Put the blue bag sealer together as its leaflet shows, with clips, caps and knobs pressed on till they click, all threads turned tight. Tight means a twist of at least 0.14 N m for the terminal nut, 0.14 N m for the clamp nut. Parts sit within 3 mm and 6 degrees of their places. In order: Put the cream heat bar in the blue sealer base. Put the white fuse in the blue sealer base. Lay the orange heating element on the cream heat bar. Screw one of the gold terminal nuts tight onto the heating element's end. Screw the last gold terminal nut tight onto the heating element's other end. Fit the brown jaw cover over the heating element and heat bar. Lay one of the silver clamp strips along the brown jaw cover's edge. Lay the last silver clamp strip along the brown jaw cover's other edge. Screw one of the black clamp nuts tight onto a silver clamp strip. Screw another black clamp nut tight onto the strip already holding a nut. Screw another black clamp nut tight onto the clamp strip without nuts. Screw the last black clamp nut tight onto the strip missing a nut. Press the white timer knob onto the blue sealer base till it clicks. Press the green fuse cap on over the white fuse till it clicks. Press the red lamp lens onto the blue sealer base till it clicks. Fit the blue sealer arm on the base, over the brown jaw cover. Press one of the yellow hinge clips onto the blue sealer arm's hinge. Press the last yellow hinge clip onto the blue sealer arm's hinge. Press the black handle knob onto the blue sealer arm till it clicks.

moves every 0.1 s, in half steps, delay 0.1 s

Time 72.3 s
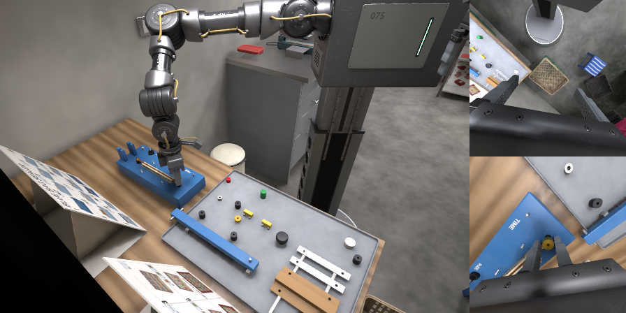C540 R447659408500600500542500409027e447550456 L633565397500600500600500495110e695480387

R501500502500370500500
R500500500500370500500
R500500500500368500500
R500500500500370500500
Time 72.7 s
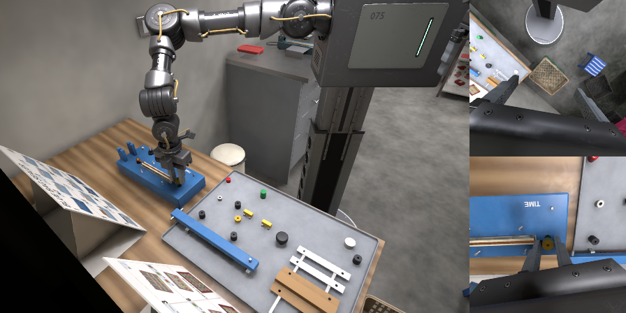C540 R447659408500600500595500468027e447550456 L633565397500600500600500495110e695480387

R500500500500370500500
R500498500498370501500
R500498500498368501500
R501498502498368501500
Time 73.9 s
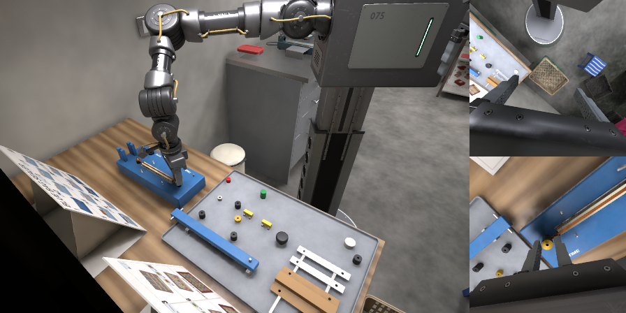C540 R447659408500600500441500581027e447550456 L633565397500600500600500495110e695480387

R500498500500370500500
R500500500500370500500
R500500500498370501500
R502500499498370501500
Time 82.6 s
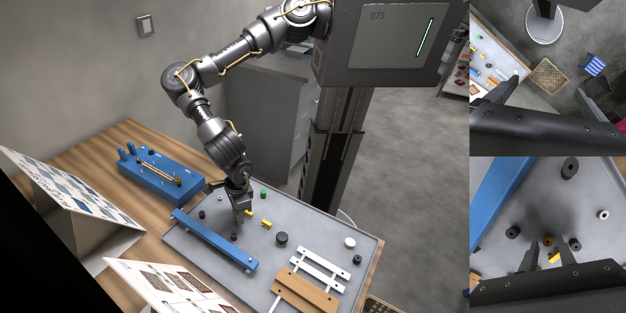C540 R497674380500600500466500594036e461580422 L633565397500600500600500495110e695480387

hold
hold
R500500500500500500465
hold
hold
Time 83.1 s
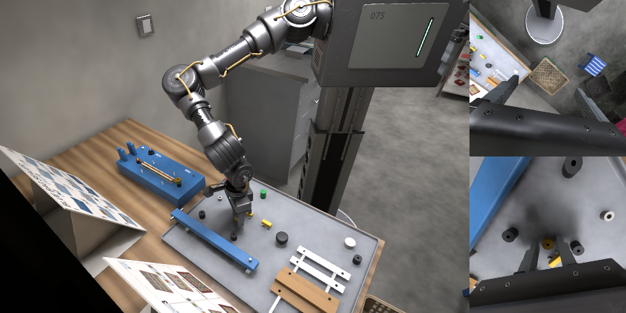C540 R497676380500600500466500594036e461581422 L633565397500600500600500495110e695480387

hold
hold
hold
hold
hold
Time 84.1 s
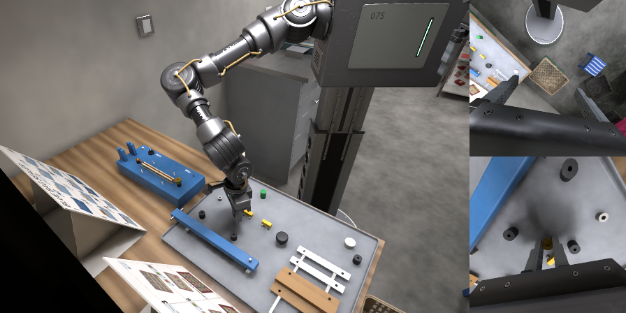C540 R496673381500600500463500593020e460580423 L633565396500600500600500495110e695480387

R423446573500452500500
R402452586500442500500
R397458588500440500500
R391462586500438500500
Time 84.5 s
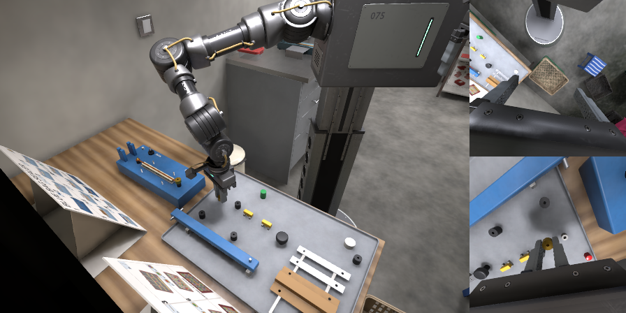C540 R481663394500600500437500577020e452568437 L633565397500600500600500495110e695480387

R390466585500436500500
R387470582500436500500
R385474578500436500500
R381476576500436500500
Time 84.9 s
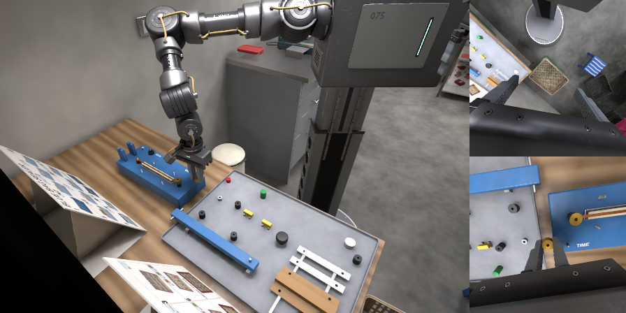C540 R460657410500600500411500546020e447552455 L633565397500600500600500495110e695480387

R380478572500434500500
R376480570500434500500
R375482568498434501500e505470531
R372486565499434503500
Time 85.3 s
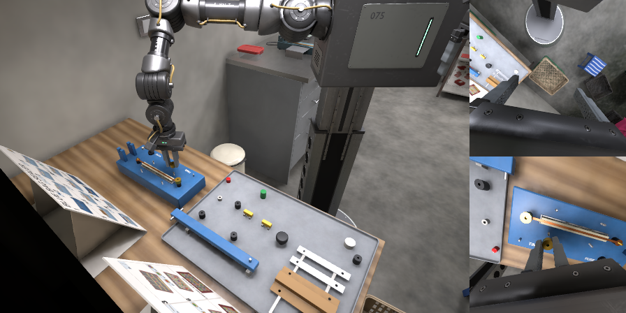C540 R438653424501600500400501506020e448540465 L633565397500600500600500495110e695480387

R372488561499434503500
R373494555501436502500
R383500548500442500500
R406510536500454500500
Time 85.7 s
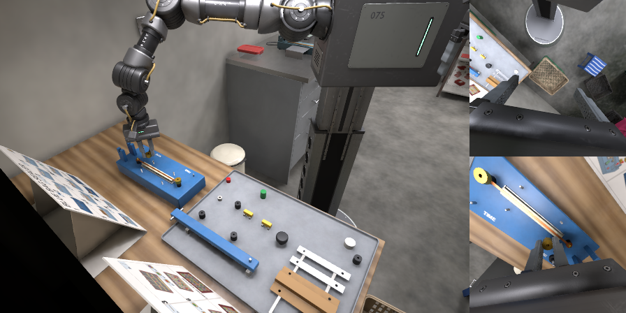C540 R414651435500600500406500465020e448538467 L633565397500600500600500495110e695480387

R432518525501466502500
R465522511
R487518505
R500512500
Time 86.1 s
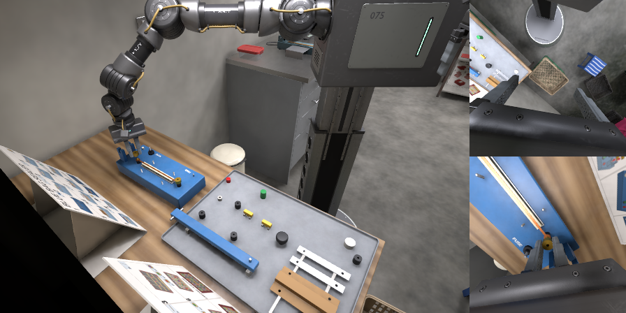C540 R403655439500600500415500448020e447544462 L632565397500600500600500495110e695480387

hold
hold
R501500502500498500500
hold
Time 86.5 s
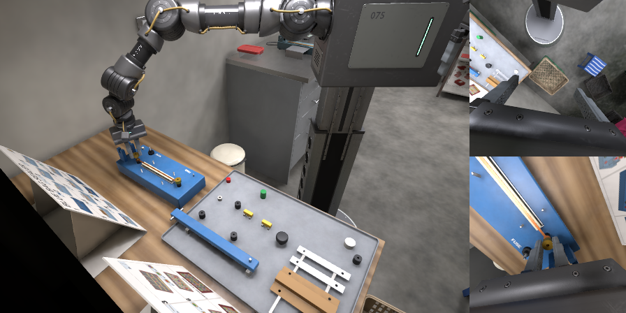C540 R403656439500600500415500448020e447545462 L633565397500600500600500495110e695480387

R500500500
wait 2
R503500501
R504502503
R504504503
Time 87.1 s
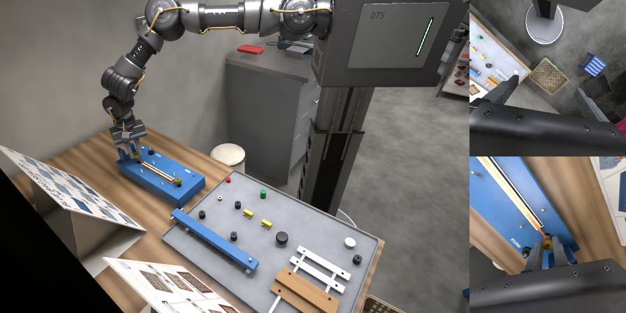C540 R403656439500600500415500447020e447545462 L633565397500600500600500495110e695480387

R502508504
R501510502
R500512500
R500510500
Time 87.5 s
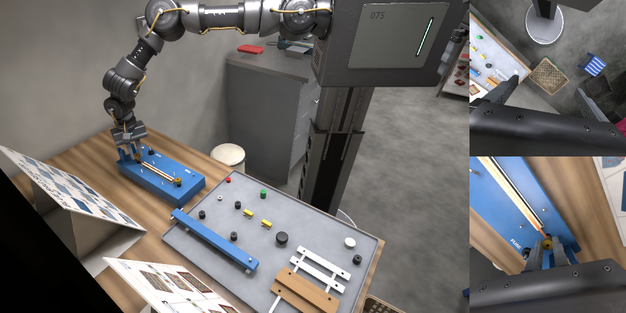C540 R403658440500600500415500447020e447546461 L633565397500600500600500495110e695480387

hold
hold
R501502502500550500500
R502502499500600500500
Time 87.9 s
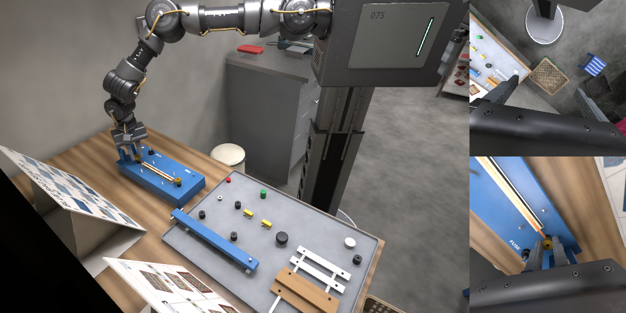C540 R403659440500600500415500448020e447547461 L633565397500600500600500495110e695480387

R500502500500632500500
R500502500500638500500
R501502502500638500500
R501502502500638500500
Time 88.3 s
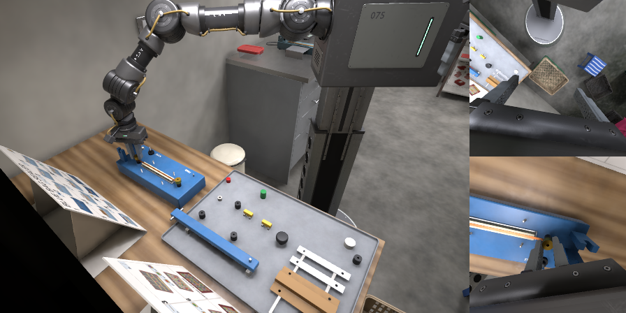C540 R403659440500600500404500526019e447547461 L633565397500600500600500495110e695480387

R501502502500640500500
R501502502500640500500
R501502502499640498500
R501502502499638498500
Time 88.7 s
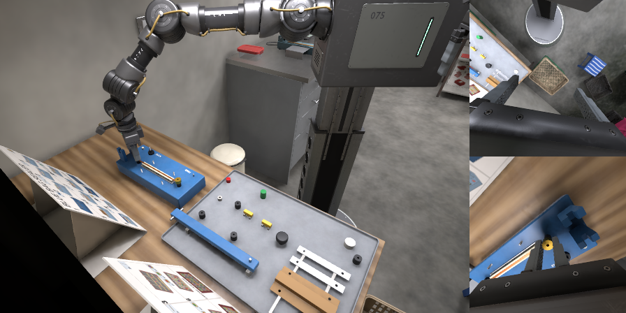C540 R403659440500600500460500592019e447547461 L633565397500600500600500495110e695480387

R502502504500640500500
R502502504500640500500
R504502503500638500500
R504502503500638500500
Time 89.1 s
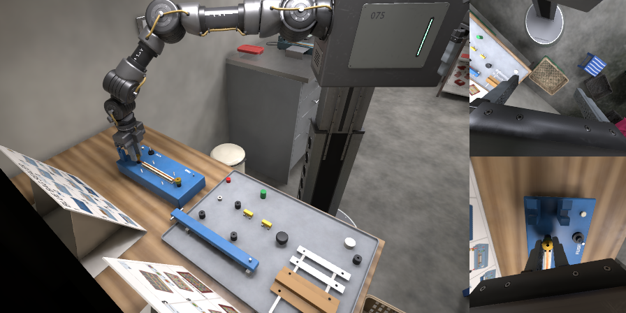C540 R403659440500600500546500589019e447547461 L633565397500600500600500495110e695480387

R504502503499638498500
R504502503499638498500
R504502503499638498500
R504502503501640497500e500510504 Le500502500
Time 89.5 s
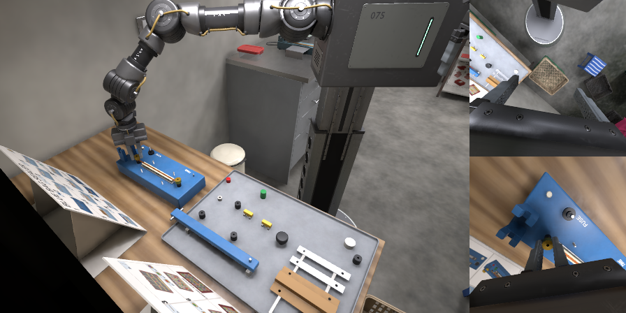C540 R403659440500600500598501521019e447547462 L633565397500600500600500495110e695480387

R504502503501638497500
R503502501501638497500
R503502501499638498500
R503502501499640498500
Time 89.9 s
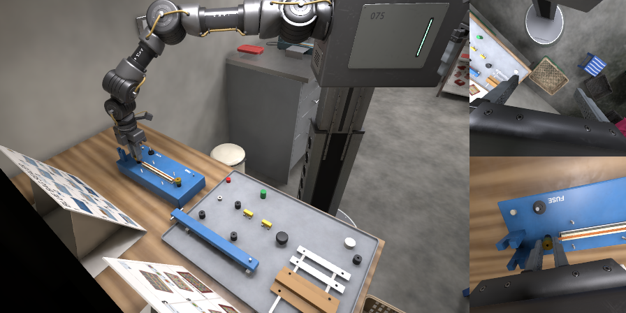C540 R403659440500600500578500437019e447548463 L633565397500600500600500495110e695481387

R503502501499638498500
R503502501499630498510
R503502501499588498508
R503502501499542498500
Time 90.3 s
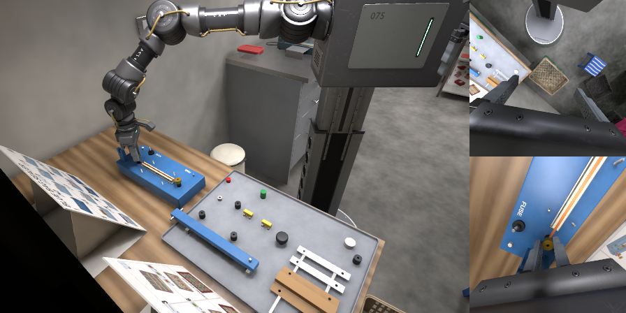C540 R403659440500600500503500400029e447548463 L633565397500600500600500495110e695481387

hold
R500498500500494500500
R500498500500452500500
R500500500500408500500
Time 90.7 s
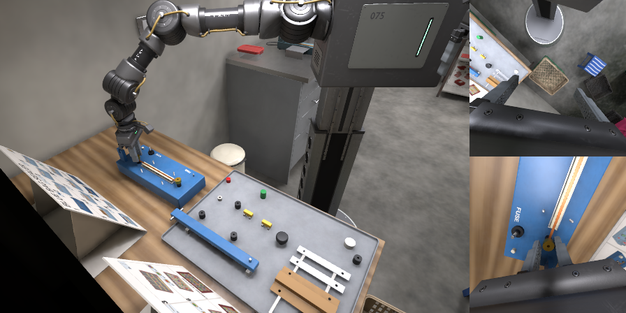C540 R403659440500600500496500400027e447549463 L632565397500600500600500495110e695481387

R500500500500378500500
R500500500500370500500
R500500500500368500500
R500500500498368501500
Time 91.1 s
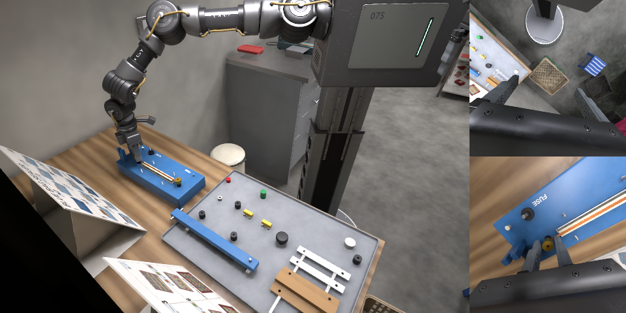C540 R403659440501600500566500425027e447548462 L632565397500600500600500495110e695481387

R500500500498368501500
R501498502501368502500
R500498500501370502500
R500498500501368502500
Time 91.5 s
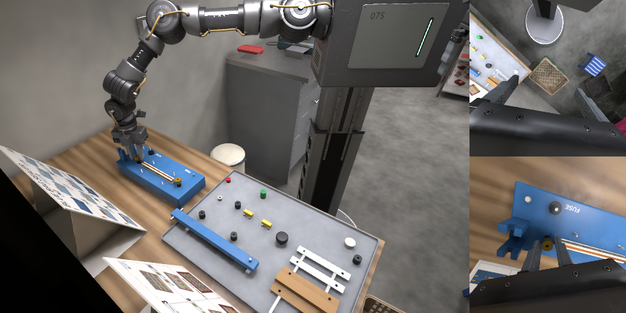C540 R403659440500600500600500500027e447548462 L633565397500600500600500495110e695481387

R500500500500368500500
R500500500500370500500
R500500500500370500500
R500500500500370500500
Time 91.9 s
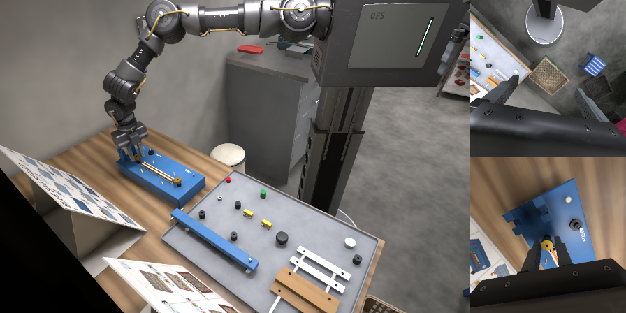C540 R403659440500600500566500575027e447548461 L633565397500600500600500495110e695481387

R500500500500368500500
R500500500500368500500
R500498500500370500500e500502504 Le500500500
R500498500498370501500
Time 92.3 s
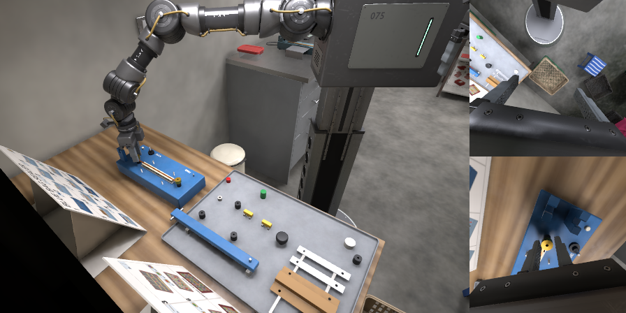C540 R403659440500600500487500599027e447547461 L633565397500600500600500495110e695481387

R500500500498370501500
R501500502500368500500
R500500500500368500500
R501498497500370500500
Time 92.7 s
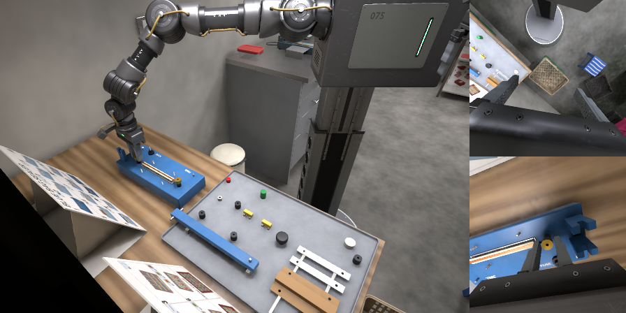C540 R403659440500600500418500557027e447547461 L633565397500600500600500495110e695481387

R500500500500370500500
R502500499500368500500
R500500500500368500500
R500500500500378500500
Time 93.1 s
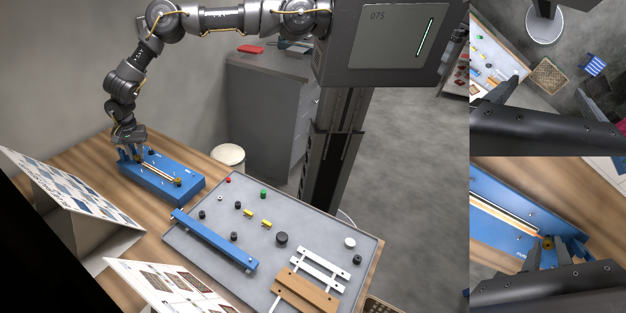C540 R403659440500600500403500476027e447547461 L633565397500600500600500495110e695481387

R500498500500416500500
hold
hold
hold
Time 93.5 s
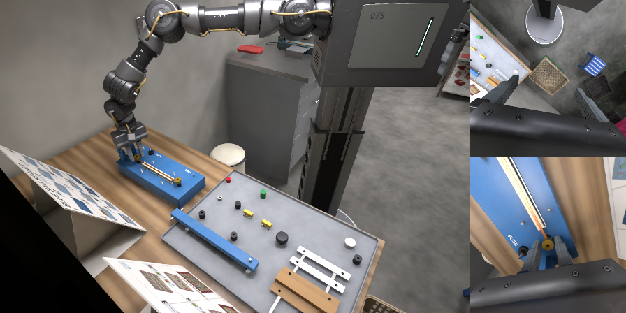C540 R403659440500600500425500434027e447547460 L633565397500600500600500495110e695481387

R500500500500500500488
hold
hold
hold
hold
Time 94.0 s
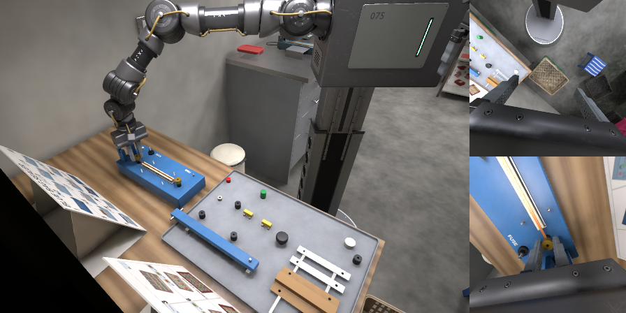C540 R403659440500600500425500434021e447547460 L633565397500600500600500495110e695481387

hold
R501500502500508500492
R501500502500546500500
R501500502500592500500
R501500502500622500500
R501500502500630500500
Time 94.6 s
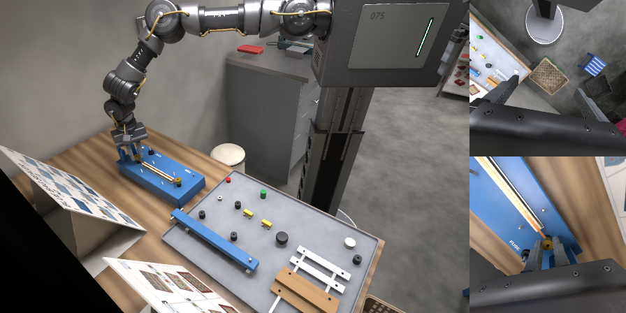C540 R403659440500600500410500456021e447547461 L633565397500600500600500495110e695481387

R501500502500630500500
R501500502500630500500
R501500502500632500500
R501500502500632500500
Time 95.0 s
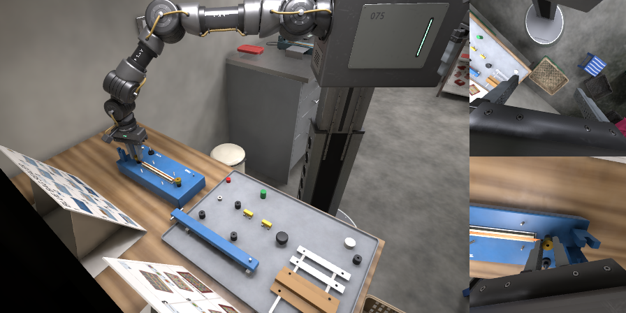C540 R403659440500600500407500537021e447547461 L633565397500600500600500495110e695481387

R501500502500630500500
R501500502500630500500
R503500501500630500500
R503500501500632500500
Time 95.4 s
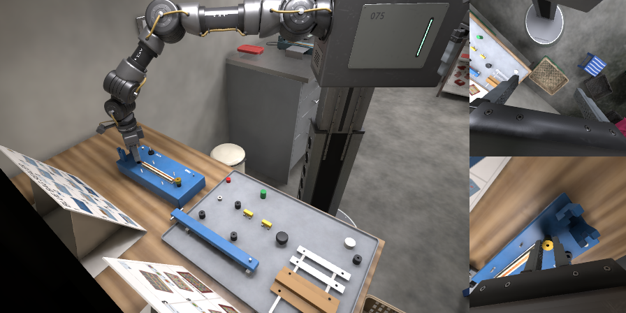C540 R403659440500600500466500594021e447547461 L633565397500600500600500495110e695481387

R503500501499630498500
R504500503499632498500
R504500503499632498500
R504500503502632499500
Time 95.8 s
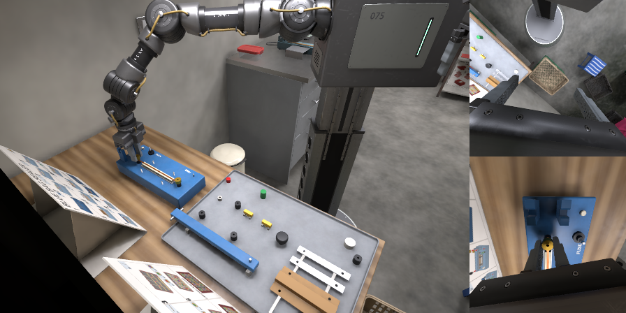C540 R403659440500600500548500588021e447547461 L632565397500600500600500495110e695481387

R503500501502632499500e501508506 Le502500499
R503500501501630497500
R503500501499632498500
R503500501499634498500
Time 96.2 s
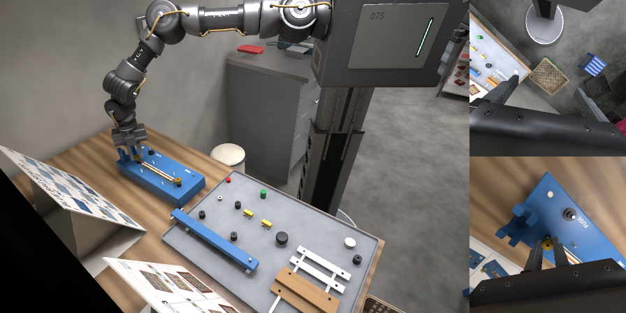C540 R403659440500600500597500523021e447548462 L632565397500600500600500495110e695481387

R503500501500630500500
R503498501499632498500
R503498501499630498500
R503498501499630498500
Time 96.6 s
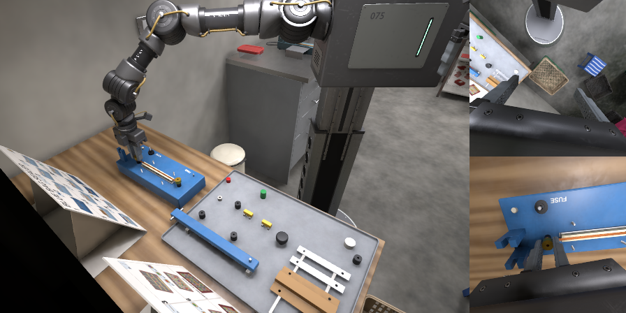C540 R403659440500600500582500442021e447548463 L632565397500600500600500495110e695481387

R503498501499630498500
R503498501499624498510
R503498501499586498507
hold
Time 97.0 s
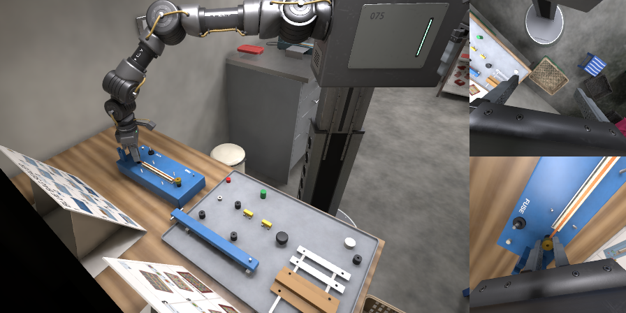C540 R403659440500600500512500401021e447549463 L632565397500600500600500495110e695481387

R500498500500510500500
R500500500500492500500
R500500500500452500500
R500500500500408500500
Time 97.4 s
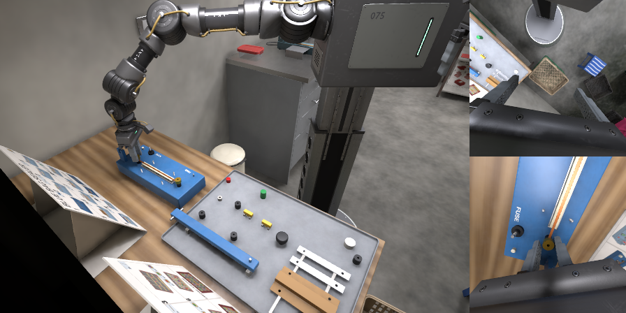C540 R403659440500600500495500400028e447549463 L633565397500600500600500495110e695481387

R500500500500378500500
R502500499500370500500
R502500499500368500500
R500498500500370500500
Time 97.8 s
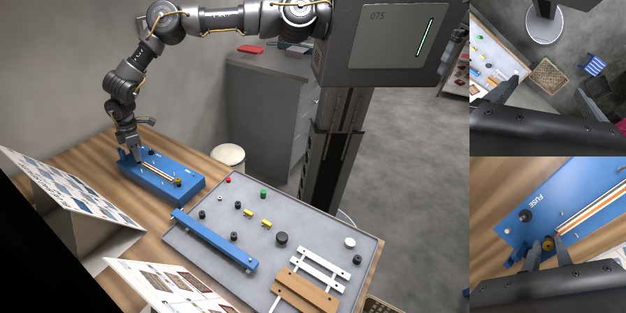C540 R403659440500600500559500419028e447548462 L632565397500600500600500495110e695481387

R500500500500368500500
R500500500498368501500
R501500502498370501500
R501498502499370503500
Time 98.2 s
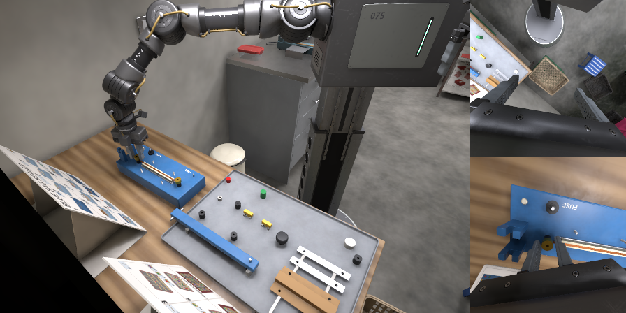C540 R403659440501600500600499491028e447548462 L633565397500600500600500495110e695481387

R500498500501370502500
R500498500501368502500
R500500500500370500500
R500500500500370500500
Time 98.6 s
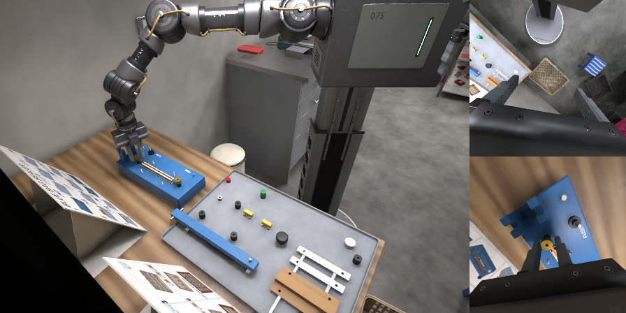C540 R403659440500600500573500568028e447547461 L633565397500600500600500495110e695481387

R500500500500368500500e499504503 Le500500500
R500500500500368500500
R500500500500370500500
R501500502500368500500
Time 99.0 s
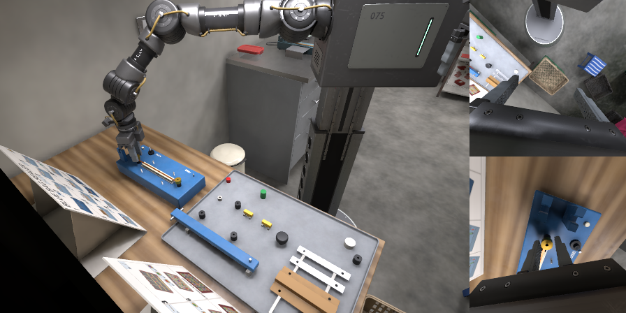C540 R403659440500600500498500600028e447548462 L632565397500600500600500495110e695481387

R500498500500368500500
R499498498498368501500
R499498498498368501500
R500500500498368501500
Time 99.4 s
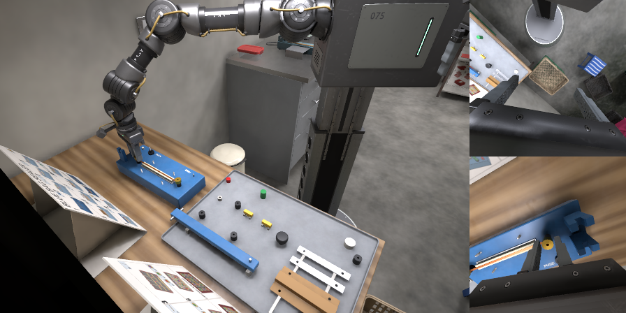C540 R403659440500600500424500565028e447548461 L633565397500600500600500495110e695481387

R501500502500368500500
R500500500500368500500
R502500499500368500500
R502500499500376500500
